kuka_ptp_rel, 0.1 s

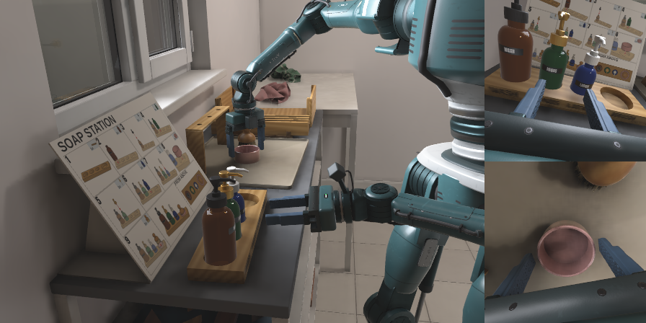R joints 55 91 -89 93 -92 56 81, 308 -553 880, 0 -1 -100, -98 -20 1, 97. L joints 9 14 -62 97 115 32 83, 430 -78 912, 86 -50 -12, -50 -86 2, 58. Torso joints 491. Base. Camera 749 650 1315, -31 -88 -35, -94 35 -5

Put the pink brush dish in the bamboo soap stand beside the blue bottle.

; hold
